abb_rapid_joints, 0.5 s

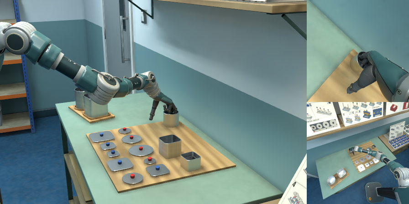R joints 6 53 6 64 31 -56 42, 453 -655 880, -1 6 -100, 52 -85 -6, 83, tips 15 -12 123, 21 103 125, 4 69 123, -13 103 122, -21 37 55. Torso joints 825. Base. Camera -1221 -682 1510, 95 4 -32, 3 -100 -2
MoveAbsJ [6.3,53.1,5.6,63.7,30.8,-56.4,41.9], vmax, fine, tool0;
g_MoveTo 83.4;
Set_thumb [15.4,-12.1,123.0];
Set_index [20.9,103.4,124.9];
Set_middle [4.1,69.1,122.8];
Set_ring [-12.7,103.4,122.0];
Set_little [-21.0,37.5,54.5];
Set_torso [825.2];
Set_base [0.0,0.0,0.0];

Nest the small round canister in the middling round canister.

MoveAbsJ [6.3,53.0,5.6,63.4,30.8,-56.3,41.9], vmax, fine, tool0;
g_MoveTo 88.4;
Set_thumb [15.3,-12.2,123.3];
Set_index [22.1,106.9,124.1];
Set_middle [5.1,76.6,122.6];
Set_ring [-13.8,106.4,122.0];
Set_little [-20.7,36.9,55.0];
Set_base [0.1,0.0,0.0];
